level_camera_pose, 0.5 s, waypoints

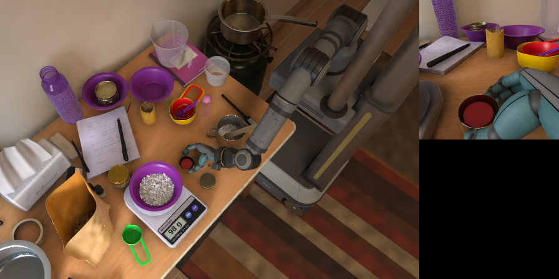R -29 1096 463, -68 67 -30, -41 0 91, 42, tips 13 9 105, 18 64 105, 3 64 105. Camera 1121, 3 89 45, 100 -4 0
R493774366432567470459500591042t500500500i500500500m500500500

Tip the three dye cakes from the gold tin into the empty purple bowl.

R491760370433568470456497590028t501517498i500489498m500492498
